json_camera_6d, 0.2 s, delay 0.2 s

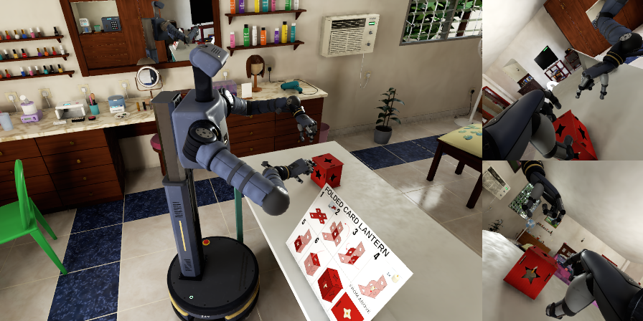R 310 58 1400, 66 43 62, 61 -78 -11, 57, tips 15 -2 124, 15 96 125, 6 44 75, -10 40 66, -22 39 60. L 324 -94 1482, 17 97 18, -35 -11 93, 37, tips 15 -11 114, 16 -82 115, 7 -43 74, -10 -40 66, -21 -39 59. Base. Camera 917, -3 -86 -52
{"right": {"position": [0.310, 0.058, 1.400], "rotation": [-0.444, -0.450, 0.774, 0.610, -0.785, -0.106], "gripper": 0.057, "thumb": [0.015, -0.002, 0.124], "index": [0.015, 0.096, 0.125], "middle": [0.006, 0.044, 0.075], "ring": [-0.010, 0.040, 0.066], "little": [-0.022, 0.039, 0.060]}, "left": {"position": [0.324, -0.094, 1.482], "rotation": [-0.921, 0.226, -0.318, -0.349, -0.112, 0.930], "gripper": 0.037, "thumb": [0.015, -0.011, 0.114], "index": [0.016, -0.082, 0.115], "middle": [0.007, -0.043, 0.074], "ring": [-0.010, -0.040, 0.066], "little": [-0.021, -0.039, 0.059]}, "base": [0.000, 0.000, 0.000]}

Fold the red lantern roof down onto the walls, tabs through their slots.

{"done": true}
